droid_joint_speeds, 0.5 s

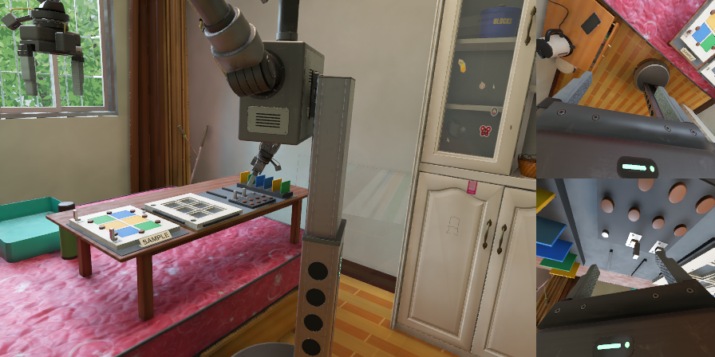R joints 33 86 -97 121 1 -45 79, 315 -519 899, 46 -17 -87, -8 97 -23, 97. L joints -16 133 16 105 -72 38 123, 420 506 1312, 0 0 -100, 0 -100 0, 110. Torso joints 887. Base. Camera -243 1154 1337, 27 -93 -24, -96 -29 5

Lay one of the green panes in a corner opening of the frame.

[-0.64, 0.12, -0.55, -0.33, 1.68, 0.62, 0.21, 0.11, 0.00, 0.00, 0.00, 0.00, 0.00, 0.00, 0.00, 0.00, 0.000, 0.000, 0.000, 0.000]
